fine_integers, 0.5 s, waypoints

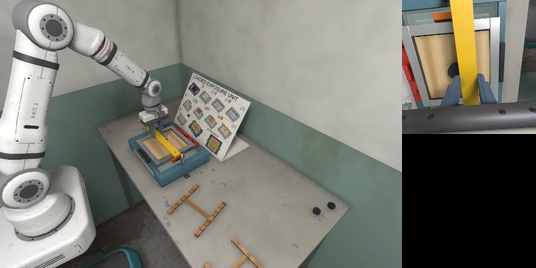R 502 174 146, 0 0 -100, -99 -12 0, 27. Base. Camera 273 -589 735, 40 68 -61, 86 -52 -1
50234,17378,14564,-23480,20869,30,2742,0,0,0

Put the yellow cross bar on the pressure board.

53244,18002,14207,-23448,20845,-7,33,10,0,0
